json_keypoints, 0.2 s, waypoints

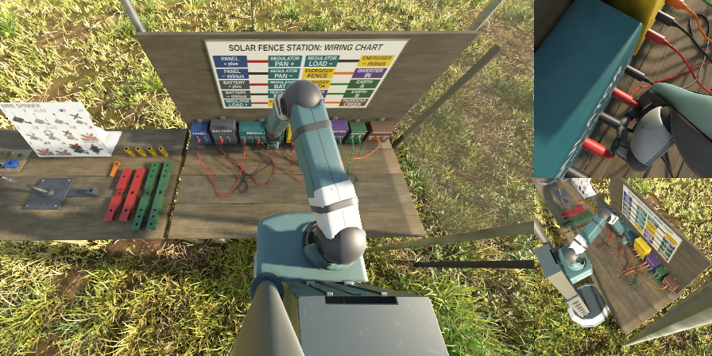R 614 191 65, 29 64 -71, -1 -74 -67, 0, tips 17 39 104, 19 54 108, 7 44 65. Base. Head 0 64. Camera 3 174 896, 44 0 -90, 0 -100 0
{"arm": {"points": [579.2, 113.8, 150.4, 614.5, 198.2, 72.2, 614.3, 183.4, 58.8], "thumb": [17.5, 39.0, 104.4], "index": [18.9, 53.5, 108.0], "middle": [6.7, 43.6, 64.7]}, "base": [0.0, 0.0, 0.000], "head": [0.001, 1.116]}

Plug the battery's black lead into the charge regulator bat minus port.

{"arm": {"points": [572.9, 113.5, 148.7, 615.1, 198.4, 74.3, 615.0, 183.7, 60.3], "thumb": [21.0, 58.4, 90.9], "index": [24.4, 31.4, 89.9], "middle": [6.6, 43.6, 63.9]}}
